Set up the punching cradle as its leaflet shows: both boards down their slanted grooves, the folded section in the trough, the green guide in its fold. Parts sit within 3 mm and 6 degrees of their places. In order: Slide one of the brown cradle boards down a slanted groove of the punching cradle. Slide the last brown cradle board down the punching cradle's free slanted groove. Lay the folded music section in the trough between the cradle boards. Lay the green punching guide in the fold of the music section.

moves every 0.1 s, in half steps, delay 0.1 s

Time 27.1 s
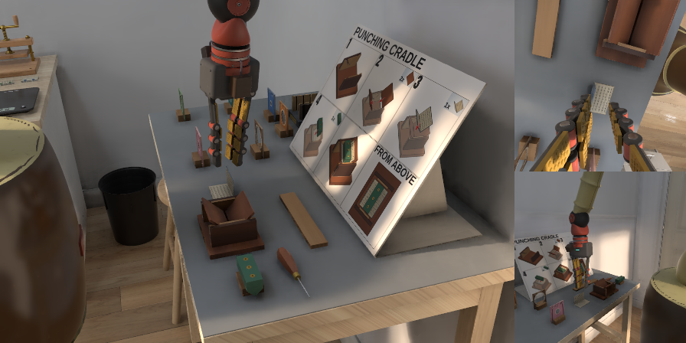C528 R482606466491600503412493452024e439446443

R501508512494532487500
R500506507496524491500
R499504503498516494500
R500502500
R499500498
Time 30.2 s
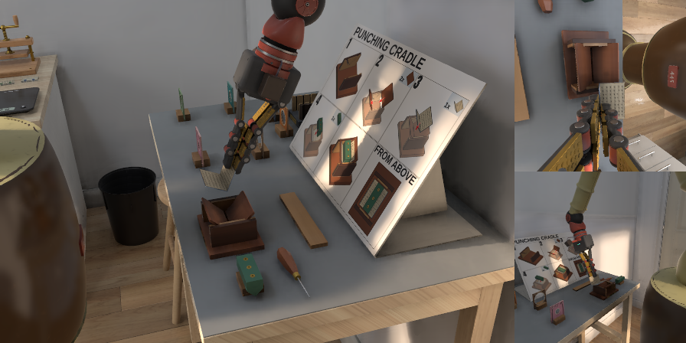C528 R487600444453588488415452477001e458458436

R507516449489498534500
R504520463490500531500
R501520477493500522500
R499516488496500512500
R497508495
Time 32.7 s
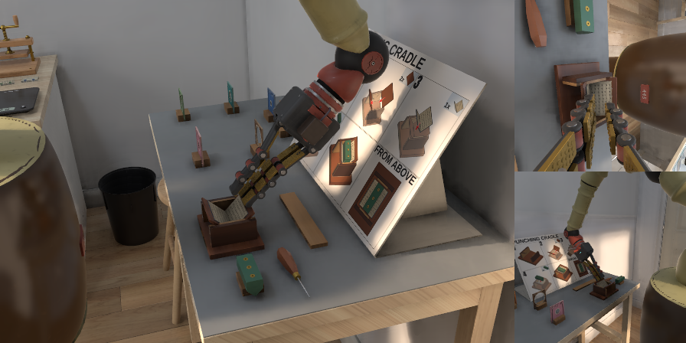C528 R492606434432571480432429480013e472475436

R505484479514472493540
R503488476516468491540
R502492474518468490540
R502492472518468490540
R500492468516466491540
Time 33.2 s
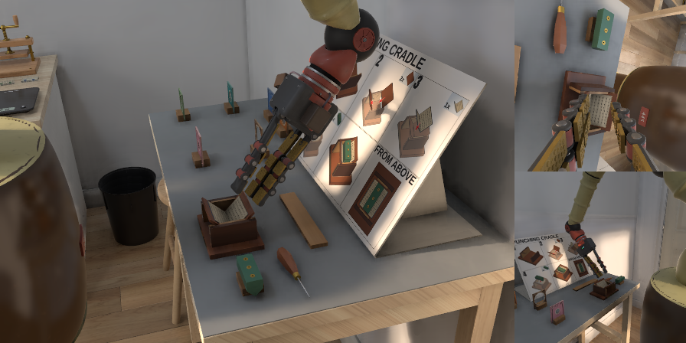C528 R494603429445579474436439453038e466466434

R499494467516466491532
R500494464518468490500
R500496464518468490500
R498496462516468489500
R498496462515466490500
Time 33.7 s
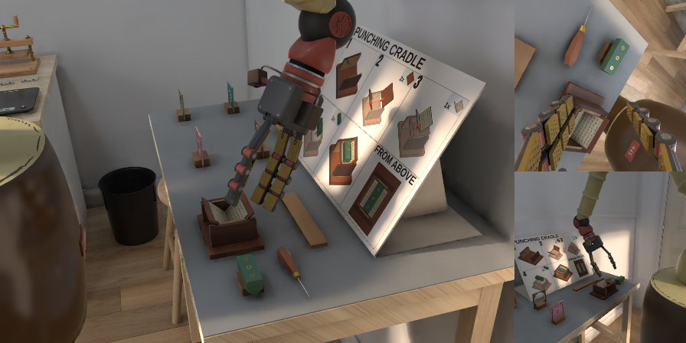C528 R494603420460587472450454426074e458457429

R497498463516466491500
R497500463516468491500
R497500463518468490500
R497500463518468490500
R496502466515468490500
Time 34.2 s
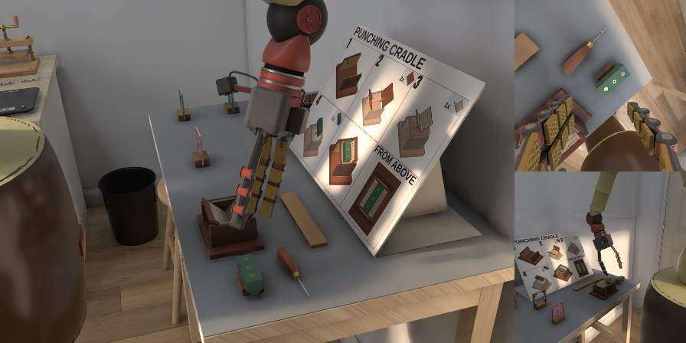C528 R493603411475594476470469410074e452451423

R497502468515468490500
R498502472518468490500
R496504473518468490500
R497504475515466490500
R495506479516466491500
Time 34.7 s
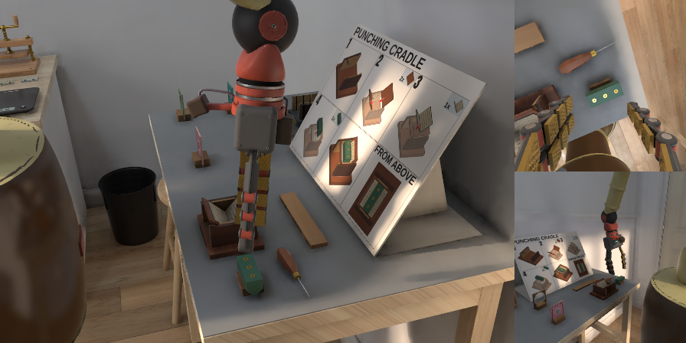C528 R493605402491599487500487401074e446446413

R497508485516470491500
R498508487516472491500
R497508492510478493500
R497506495507486495500
R499502498
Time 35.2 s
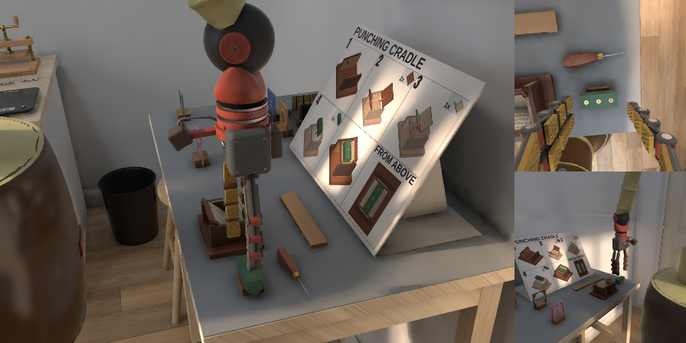C528 R492608398499600499525499403074e445446407

hold
hold
hold
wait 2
R495496503
hold
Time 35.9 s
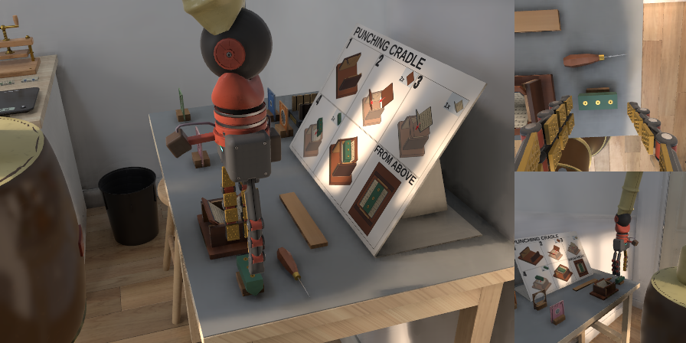C528 R493608398500600500526500403074e445446406

hold
R498498501
hold
R498498501
R498506501
R498518504
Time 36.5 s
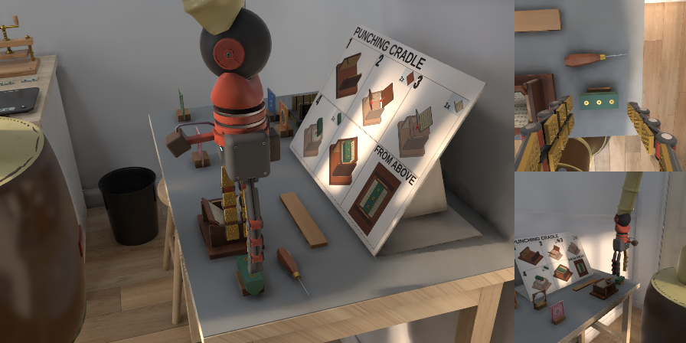C528 R492608399500600500526500403074e445447406

R498528504500498500500
R498530501500498500481
R498522501
R497512499
R497504499
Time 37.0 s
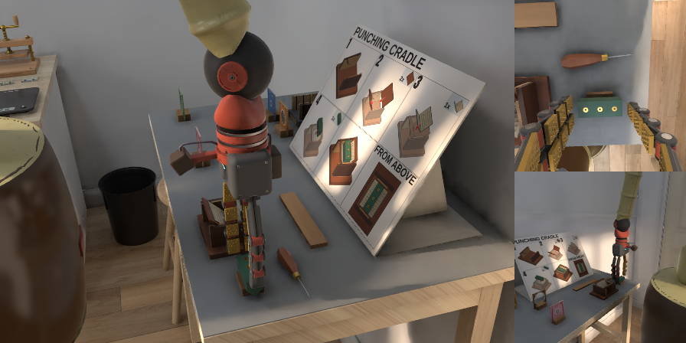C528 R493616399499600500527500404074e450451406

hold
hold
hold
hold
hold
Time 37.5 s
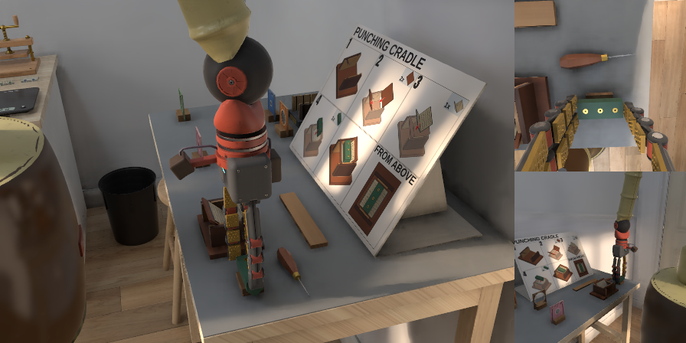C528 R492616399500600500527500404061e450451406

R497486502
R496470505500500500490
R494450519
R488438535
R480440560
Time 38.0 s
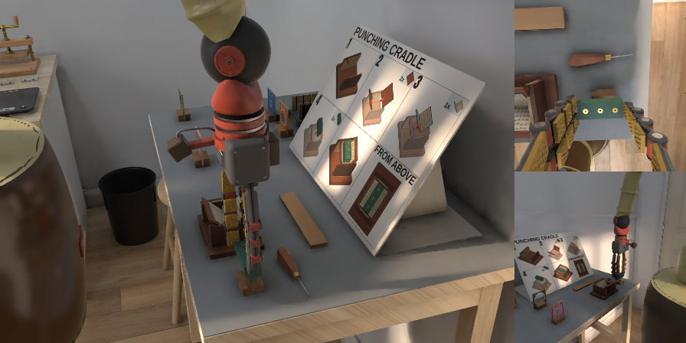C528 R491607403500600499527499404061e443445409

R475452580
R473468591
R472482594
R472500587
R474512576
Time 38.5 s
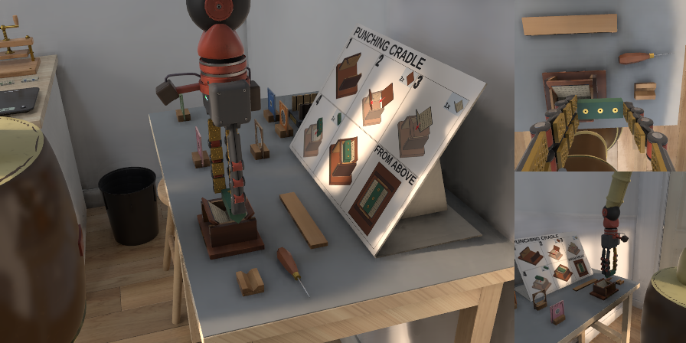C528 R485600426500600498527498404061e435439422

R482518549
R491518523
R496512508
R498504501502500499500
R499498498
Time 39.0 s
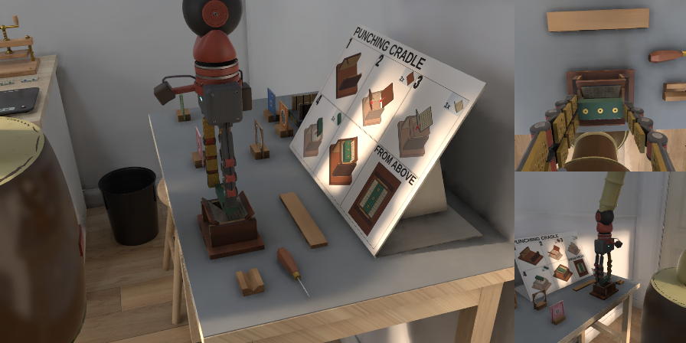C528 R483605433500600499527500404061e437441426

hold
hold
hold
R501498497
hold
hold
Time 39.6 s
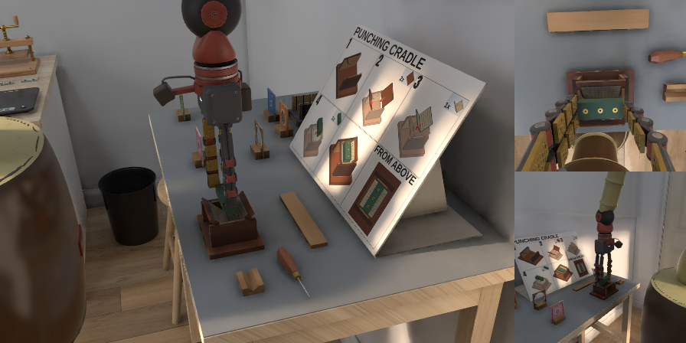C528 R483605433500600500527500404061e437442426

hold
R498506497
R499514496
R499522496
R499522498498500501500
R497518499
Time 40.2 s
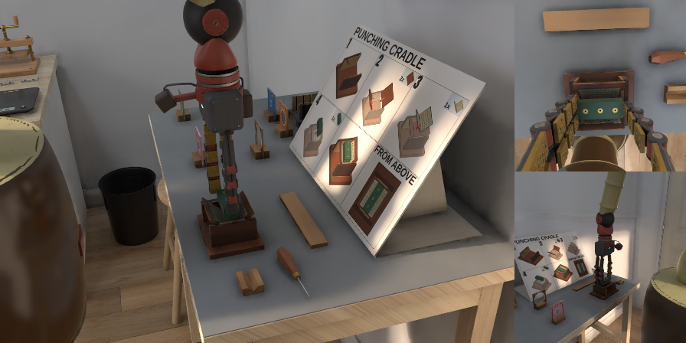C528 R483609432499600499527500404061e441445426

R499512498500500500514
R497504499502500499510
hold
R499498498
hold
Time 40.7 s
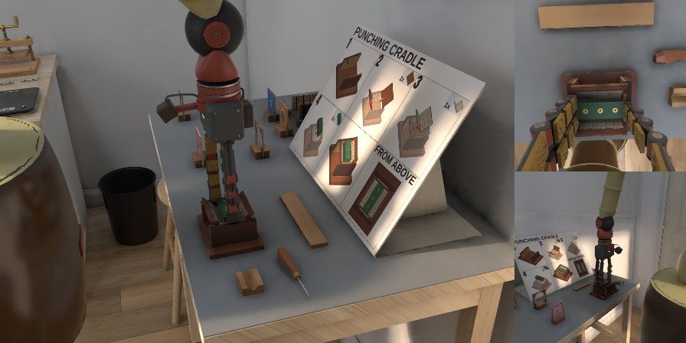C528 R483611433500600499527500404062e443446427

hold
hold
hold
R497484499
R497468499499500498529
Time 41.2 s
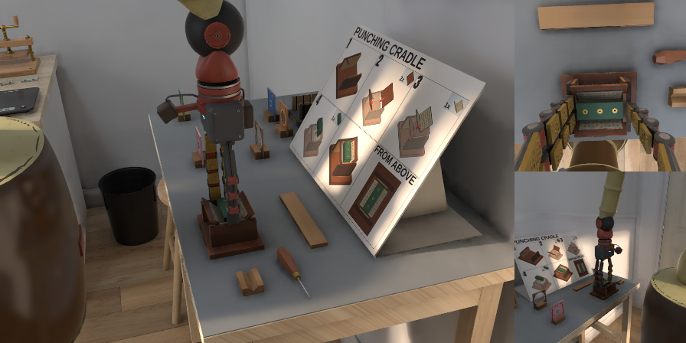C528 R483611433499600499527500404071e442445426

R499452498500500490500
R498442497504500481500
R496438498505500472500
R496442498506500467500
R499454498505500472500
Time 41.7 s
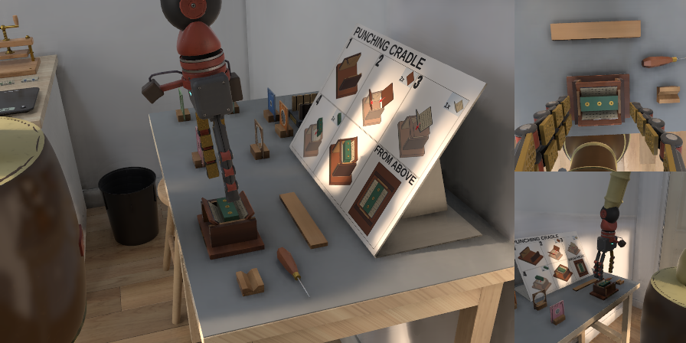C528 R483599432513599501526498404085e428437424

R499466498504500478500e461480493
R499474498504500481500
R499474498505500482500
R495476496503500483500
R493476497502500482500
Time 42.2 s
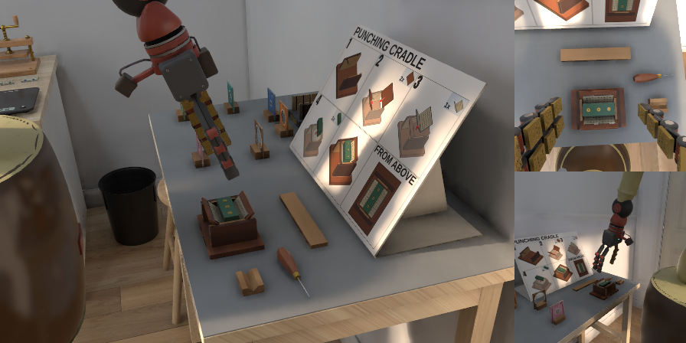C528 R483590432536593506525496403100e410432421

R494478499502500482500
R497480499501500484500
R499484498502500489500
R499486498502500492500
Re395562482
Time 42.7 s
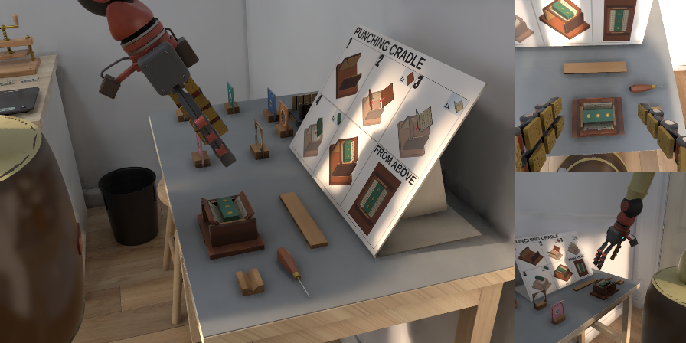C528 R482585432548587507525494403100e400433419

Re401562483
Re407564484
Re407564484
hold
hold
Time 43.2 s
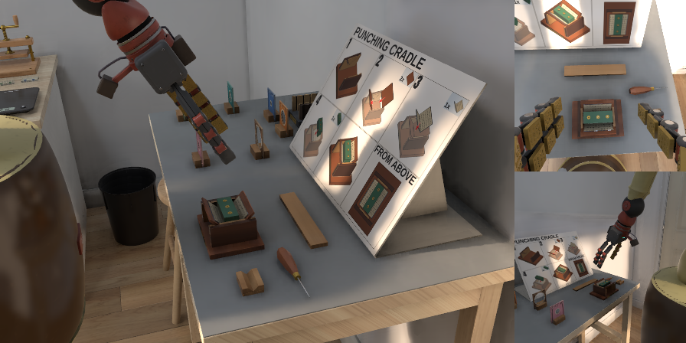C528 R482585432549587507525494403100e399433419

hold
hold
hold
hold
hold
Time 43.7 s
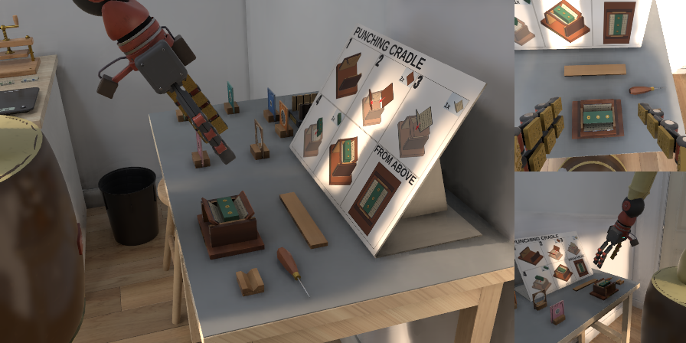C528 R482585432549587507525494403100e399433419

done
